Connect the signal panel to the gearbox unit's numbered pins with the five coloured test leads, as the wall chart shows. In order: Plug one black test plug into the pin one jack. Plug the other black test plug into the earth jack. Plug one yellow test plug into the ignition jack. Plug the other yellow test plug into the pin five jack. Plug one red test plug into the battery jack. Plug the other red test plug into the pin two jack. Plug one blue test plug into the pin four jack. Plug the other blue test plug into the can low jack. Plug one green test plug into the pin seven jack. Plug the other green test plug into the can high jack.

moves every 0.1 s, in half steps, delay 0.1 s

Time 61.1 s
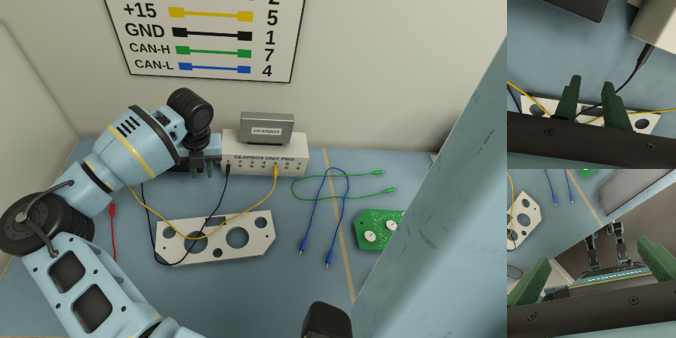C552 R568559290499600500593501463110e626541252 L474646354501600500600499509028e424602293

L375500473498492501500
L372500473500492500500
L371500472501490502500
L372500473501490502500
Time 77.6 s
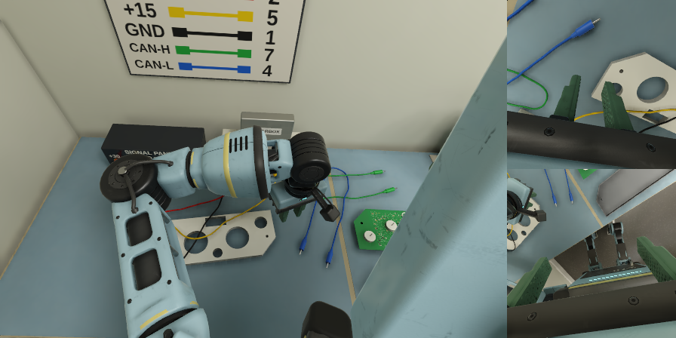C552 R568559290499600500593501463110e626541252 L531646325500600500404500472028e454604317

L539502446500604500500e542504515
L532500457500586500500e535502513
L525500467500566500500
L514500482500536500500
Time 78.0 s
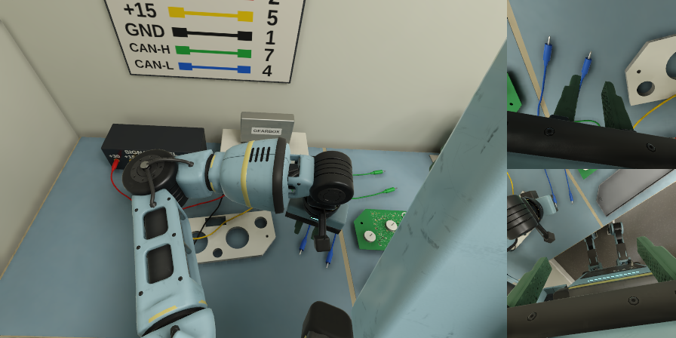C552 R568559290499600500593501463110e626541252 L539646314500600500408500540028e462605320

hold
hold
hold
L502534509500494500500
L504566515500490500500
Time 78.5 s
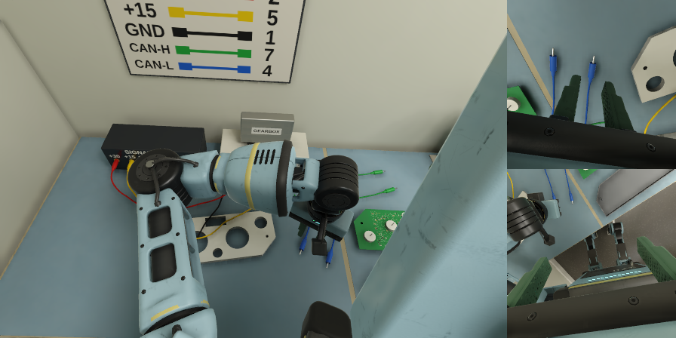C552 R568559290499600500593501463110e626541252 L540646313500600500413500549028e464605321

L502586516500488500500
L503584513500490500500
L502564509
L501538502
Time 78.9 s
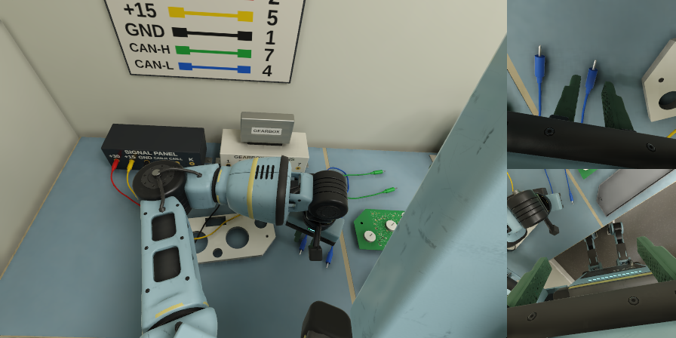C552 R568559290499600500593501463110e626541252 L540660316500600500410500543028e464613320

L500518500
hold
hold
hold
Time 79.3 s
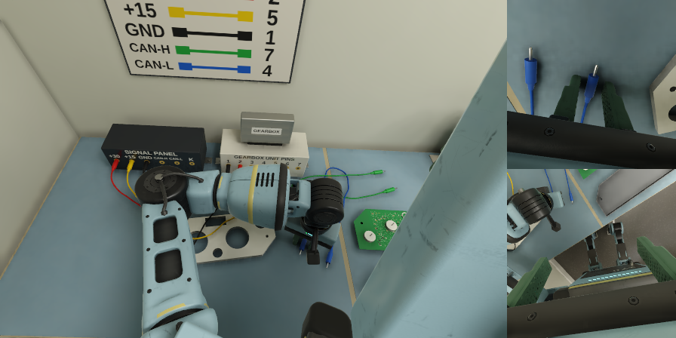C552 R568559290499600501593501463110e626541252 L540666316499600500409499542029e464615319

L500506500499500498472
hold
hold
hold
hold
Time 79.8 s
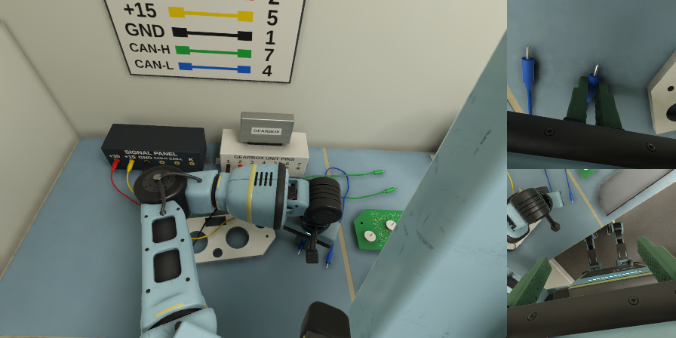C552 R568559290499600500593501463110e626541252 L540666317499600500409499542011e463615319

hold
hold
hold
L503490498
L503458498e501474504
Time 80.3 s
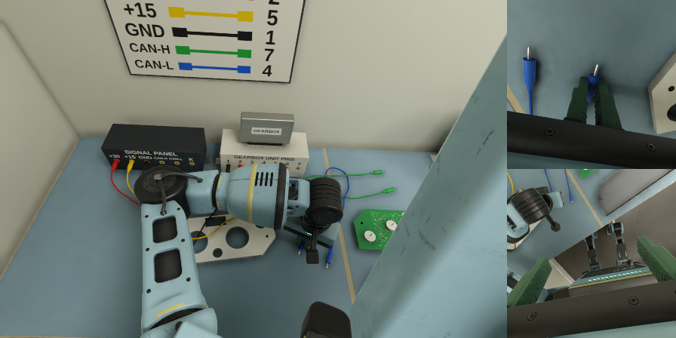C552 R568559290499600500593501463110e626541252 L540666316499600500409499542011e463615319

L500420500500494500500e503456508
L497392502500486500500e503446508
L493380508500468500500e505442506
L490376516500444500500e500428503
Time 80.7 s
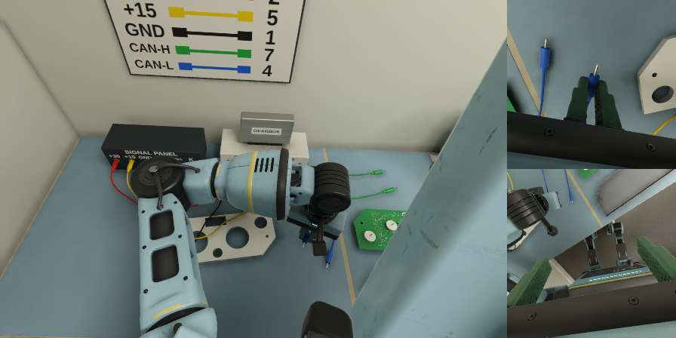C552 R568559290499600500593501463110e626541252 L540655316500600500408500539011e464608320

L486378521498422501500e496416498
L483378524498408501500e495416494
L481386525498402501500e489416486
L481402528500398500500e486402475
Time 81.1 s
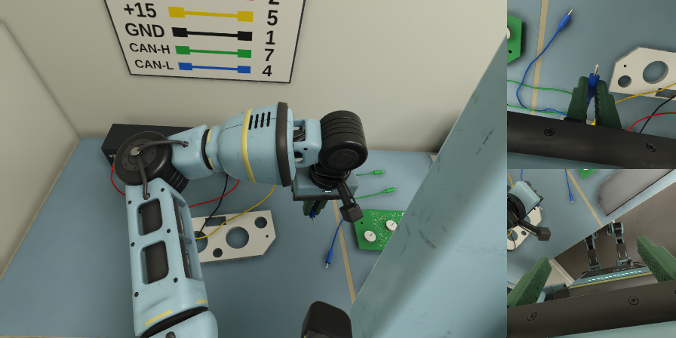C552 R568559290499600500593501463110e626541252 L537625321500600500401500485011e463591320

L478424530500396500500e483424475
L478444533500398500500e486456483
L476476534498398501500e486482488
L476500537500398500500e483494491
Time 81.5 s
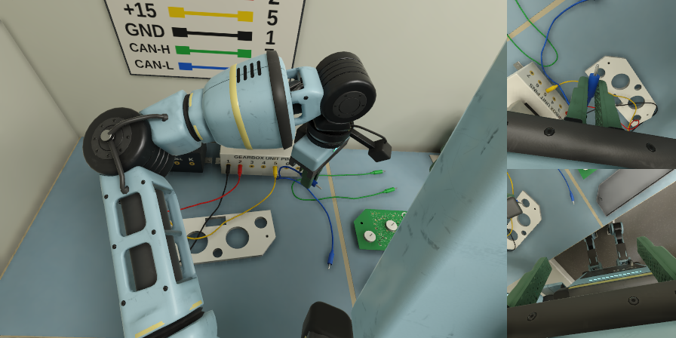C552 R568559290499600501593501463110e626541252 L533608327500600500438500421011e460576316

L474526538500398500500e478504492
L474550541500398500500
L472568542500396500500
L472578542500396500500
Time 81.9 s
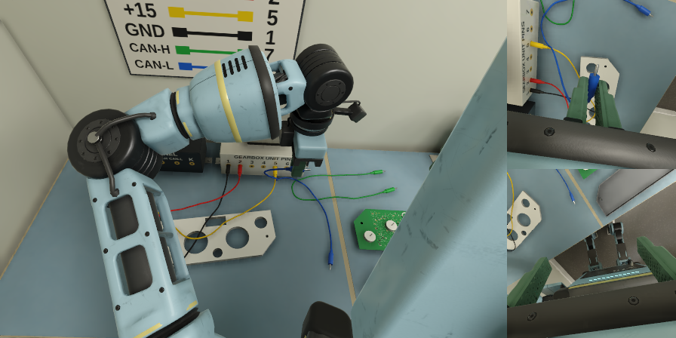C552 R568559290499600500593501463110e626541252 L527613335500600500509500400011e456577314

L472582542500398500500e476528496
L471584541499398498500e478524494
L472582539499400498500e479532496
L474580541500404500500e484538500
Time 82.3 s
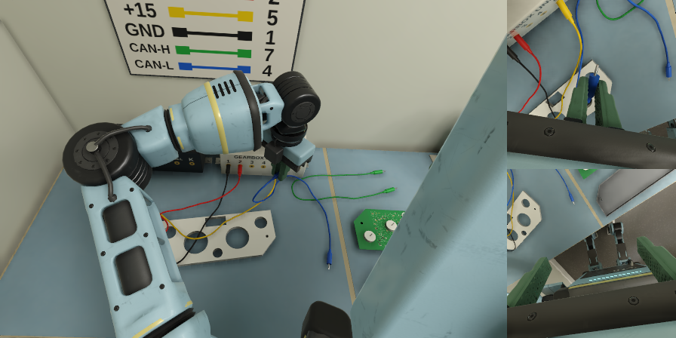C552 R568559290499600500593501463110e626541252 L521630344500600499575500434011e451583313

L477580546500416500500
L484580554500436500500
L491576553500460500500
L497562548503482500500
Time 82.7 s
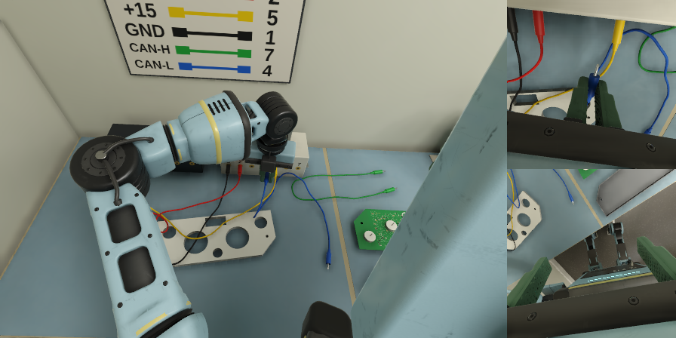C552 R568559290499600500593501463110e626541252 L516647353500600499599500490011e450591314

L500540533
L501518514
hold
hold
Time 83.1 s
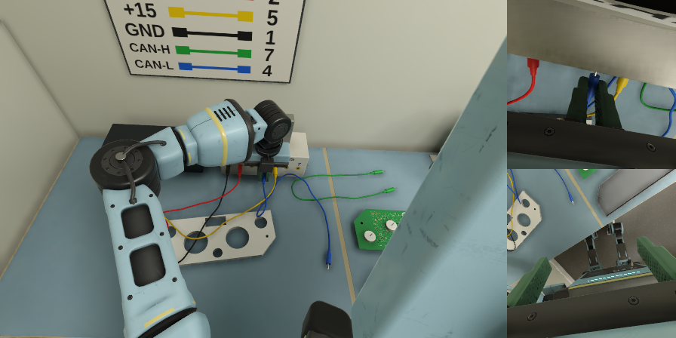C552 R568559290499600500593501463110e626541252 L515657361500600500600500498011e453595316

hold
hold
hold
hold
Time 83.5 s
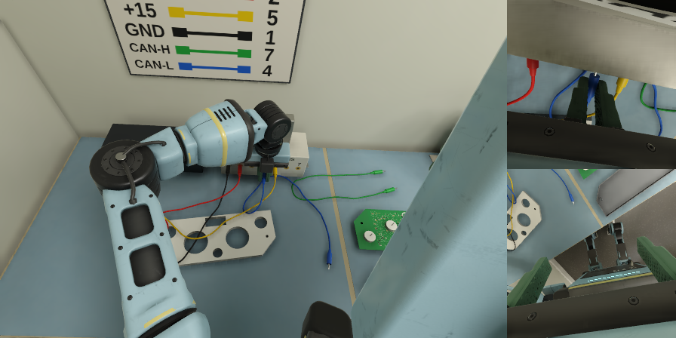C552 R568559290499600500593501463110e626541252 L516657361500600500600500497011e453595316

L499500506
L500500513
L501500514
L501500514
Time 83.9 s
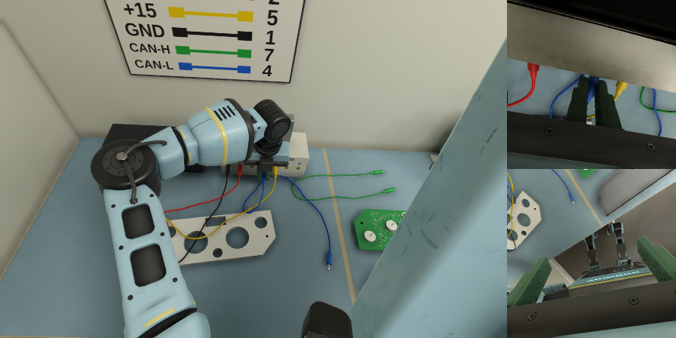C552 R568559290499600500593501463110e626541252 L515657362500600500600500497011e454595316

L500500513
L500498513
L500498510
hold
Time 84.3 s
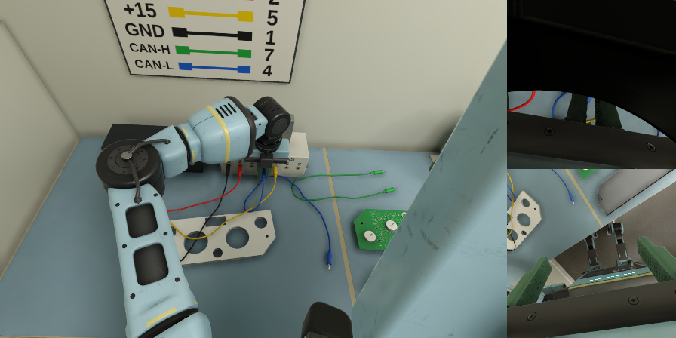C552 R568559290499600500593501463110e626541252 L515657364500600500600500497011e455595317

hold
L501500517
L501500524
L502500529
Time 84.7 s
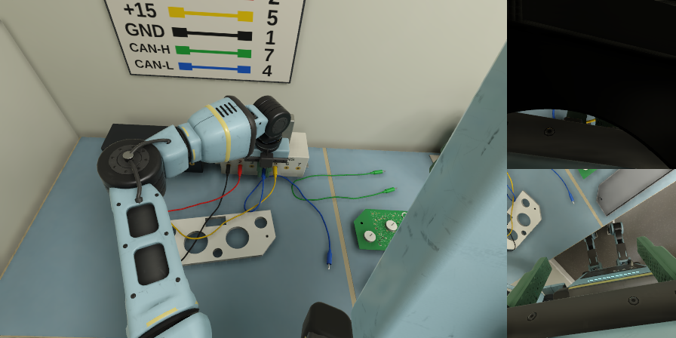C552 R568559290499600501593501463110e626541252 L515657365500600499600500497011e456595317

L502500534
L501500530
L501500524506498498500
L500500513e491488495
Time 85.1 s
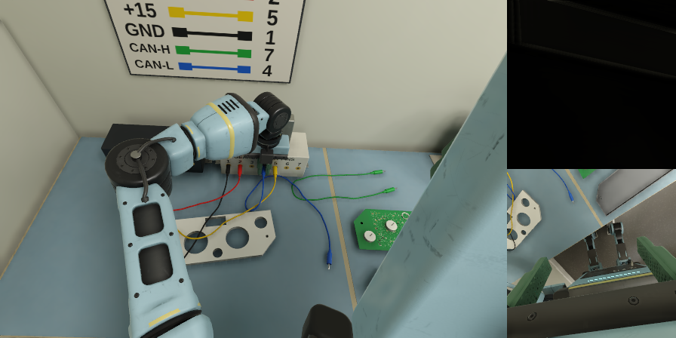C552 R568559289499600501593501463110e626541252 L515657366499600497600501497011e458596318

L500500500e484492492
L500500497e488496494
L500498497
hold
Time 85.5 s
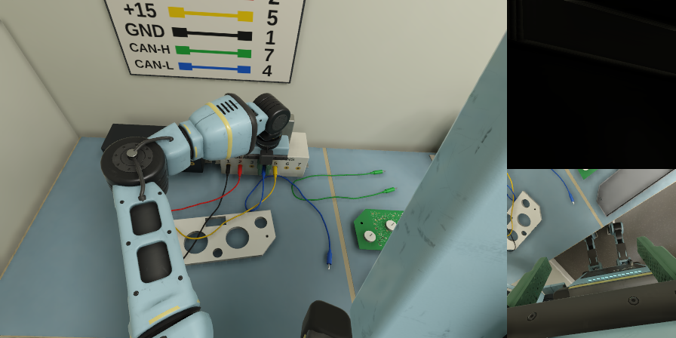C552 R568559290499600500593501463110e626541252 L515657366500600499600500498011e456594318

hold
L500498497500500500517
hold
hold
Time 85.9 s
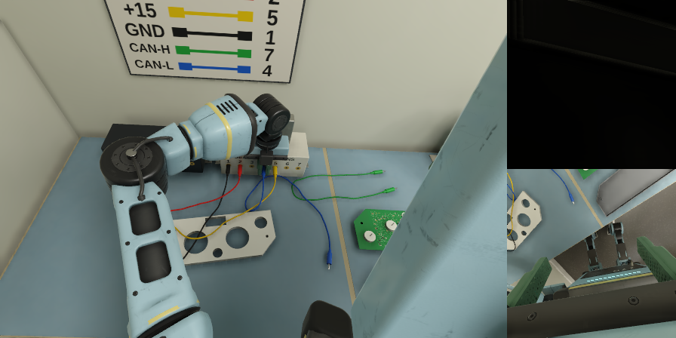C552 R568559290499600500593501463110e626541252 L516657366500600499600500498016e456594318

hold
L500496500
L500472500500502500500
L502448496500508500500
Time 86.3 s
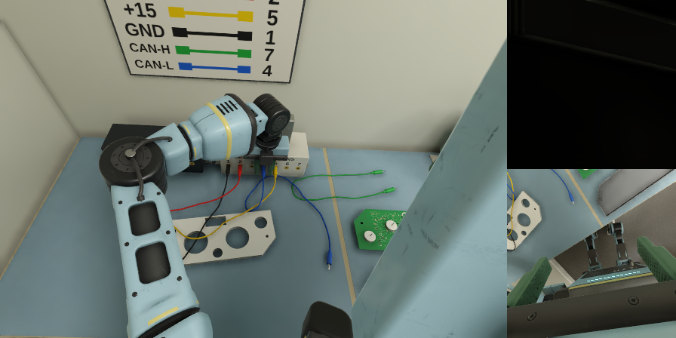C552 R568559290499600500593501463110e626541252 L515656366500600500600500498028e456594317

L510446484500528500500
L521460471501552502500
L529478457501574502500e499490496
L536488446500592500500e502488499
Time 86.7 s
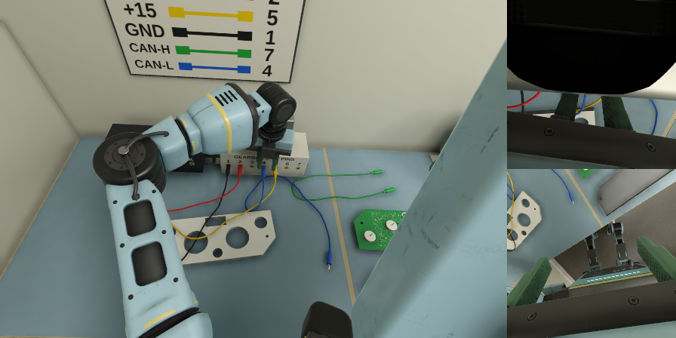C552 R568559290499600500593501463110e626541252 L518646363500600500598500478028e456591317

L540494441500600500500
L540496438500604500500
L539496439500604500500
L540496441500604500500e514496505
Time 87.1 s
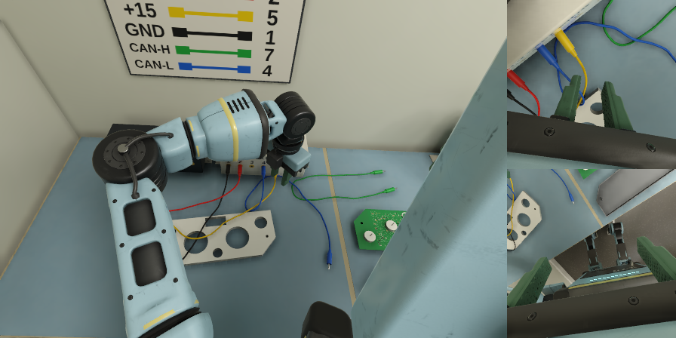C552 R568559290499600500593501463110e626541252 L525645352500600500567500425028e457590317

L542496439500604500500e518492506
L540494438500606500500e521492507
L540494438500606500500
L540496441500606500500
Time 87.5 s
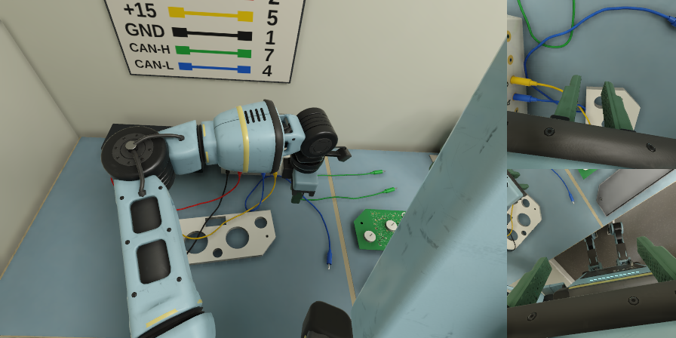C552 R568559290499600500593501463110e626541252 L535643338500600500485500401028e460589319

L540496441500604500500
L542496439500604500500e533494510
L542494439500604500500
L542494439502604499500
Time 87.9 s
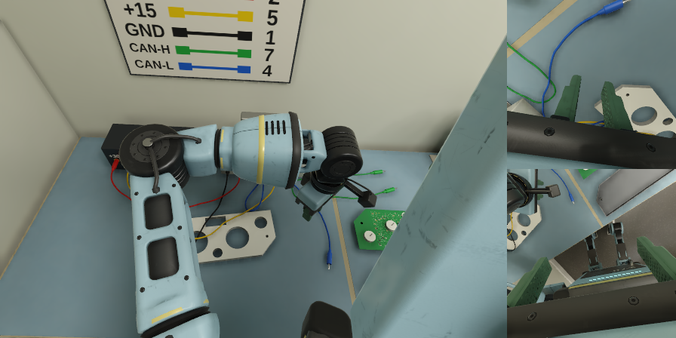C552 R568559290499600500593501463110e626541252 L543643325500600500420500440028e467589321

L539496439500604500500
L538496442500602500500e546498510
L533496451500586500500e541494506
L524496463500564500500e529498505
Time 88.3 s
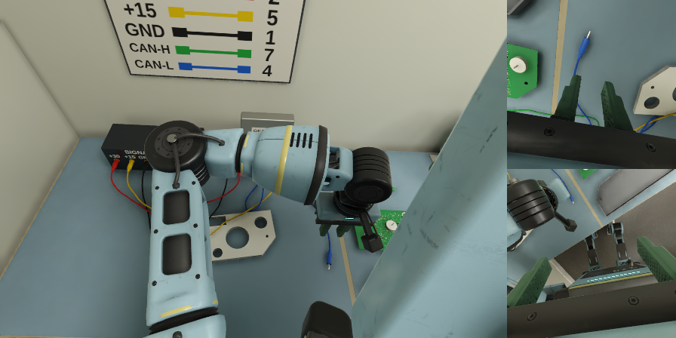C552 R568559290499600500593501463110e626541252 L552641312500600500401500513028e476589323

L512498480500536500500e517500502
hold
L500500500
hold
